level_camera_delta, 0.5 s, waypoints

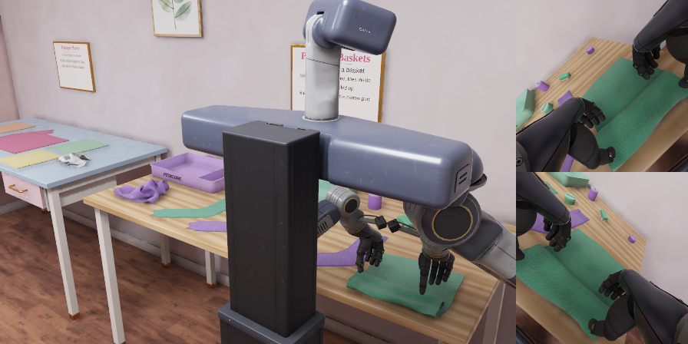R 422 680 1063, -9 99 -5, 49 9 87, 50, tips 15 14 124, 21 79 126, 4 79 125, -12 80 121, -28 82 110. L 296 680 1165, -4 100 -9, -75 -9 -66, 50, tips 15 -14 124, 21 -79 125, 4 -79 125, -12 -80 122, -27 -82 109. Base. Camera 751, -1 32 95, 100 2 0

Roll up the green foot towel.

R522501528502499498488t500506500i500493500m500495500r500495500l500496500 L522502526502500498489t500494500i500505500m500505500r500505500l500507500 B500500500
